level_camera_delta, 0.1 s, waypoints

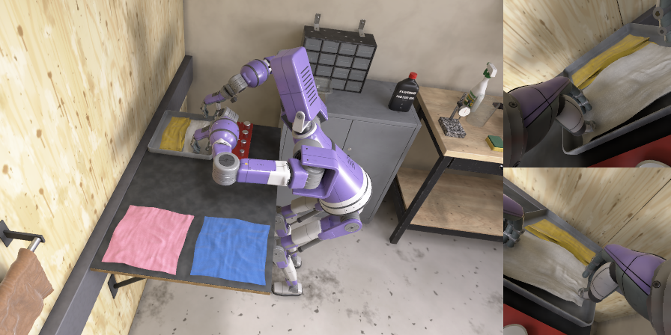R -110 1012 1414, -9 100 1, -99 -9 9, 22, tips 15 28 125, 21 66 126, 4 65 125, -13 66 122. L -128 1060 1228, -1 100 0, 100 1 -3, 23, tips 15 -28 124, 21 -65 125, 4 -65 125, -13 -66 121. Base. Camera 1980, 6 69 72, 100 -9 0

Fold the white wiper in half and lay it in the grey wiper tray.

R500500500500500499499t499500499i500500500m500500500r500499500 L500501500500501500499t500500500i500499500m500500500r500501501 B500501500
